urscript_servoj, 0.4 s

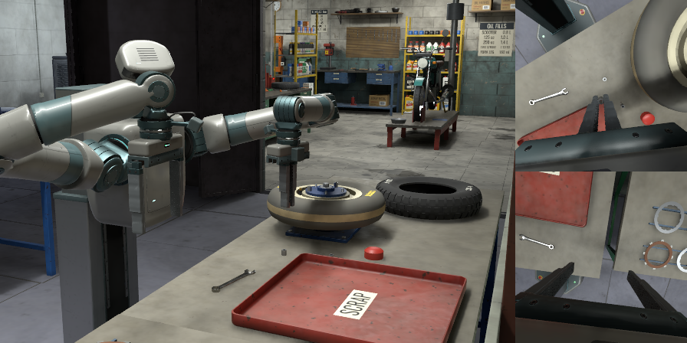R joints 157 76 -129 122 -64 105 -136, 392 -448 1010, 0 0 -100, 0 -100 0, 128. L joints 103 30 -84 121 -74 95 73, 465 89 926, -1 1 -100, 33 94 0, 12. Torso joints 543. Base. Camera 1063 -1474 1354, -40 90 -20, 91 40 0
servoj([2.7370, 1.3285, -2.2451, 2.1296, -1.1139, 1.8397, -2.3691]) # right
rq_move(0) # right
servoj([1.8034, 0.5241, -1.4710, 2.1169, -1.2829, 1.6527, 1.2729]) # left
rq_move(231) # left
set_torso([0.543])
set_base([0.000, 0.000, 0.0000])

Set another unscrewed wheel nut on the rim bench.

servoj([2.7403, 1.3253, -2.2424, 2.1258, -1.1082, 1.8429, -2.3691]) # right
servoj([1.6361, 0.4730, -1.5722, 2.1655, -1.5109, 1.5583, 1.0142]) # left
rq_move(255) # left
set_torso([0.540])
set_base([0.000, 0.000, -0.0002])
